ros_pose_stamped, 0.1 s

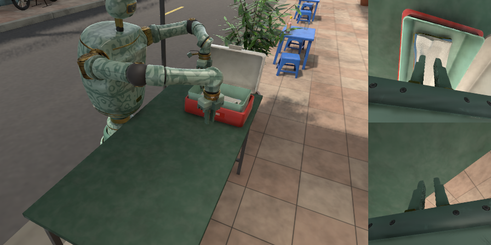R 633 -193 215, 1 2 -100, 54 84 2, 18. L 474 207 213, 1 0 -100, 6 100 0, 18. Base. Camera 848 -1080 854, -29 76 -59, 93 37 2
right_pose: {position: {x: 0.6332, y: -0.1926, z: 0.2147}, orientation: {x: 0.283, y: 0.959, z: 0.008, w: 0.001}}
right_gripper: {position: 0.0183}
left_pose: {position: {x: 0.4741, y: 0.2074, z: 0.2133}, orientation: {x: 0.032, y: 0.999, z: 0.001, w: 0.004}}
left_gripper: {position: 0.0183}
base: {forward: 0.0000, left: 0.0000, turn_left: 0.000}

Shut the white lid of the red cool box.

right_pose: {position: {x: 0.6329, y: -0.1929, z: 0.2149}, orientation: {x: 0.283, y: 0.959, z: 0.007, w: 0.002}}
left_pose: {position: {x: 0.4695, y: 0.2216, z: 0.2133}, orientation: {x: 0.019, y: 1.000, z: 0.001, w: 0.004}}
base: {forward: -0.0007, left: -0.0023, turn_left: -0.024}
